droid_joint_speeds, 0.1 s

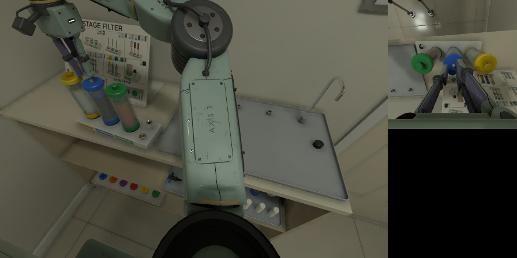R joints -14 121 -81 70 -63 108 -86, 544 444 1090, 0 -1 -100, 7 100 -1, 17. Torso joints 602. Base. Head 18 49. Camera 230 24 1328, 62 20 -75, 31 -95 0

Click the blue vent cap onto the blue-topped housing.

[-0.02, -0.01, -0.01, 0.00, -0.01, -0.01, 0.01, 0.94, 0.000, 0.000, 0.000, 0.00, 0.00, 0.00]
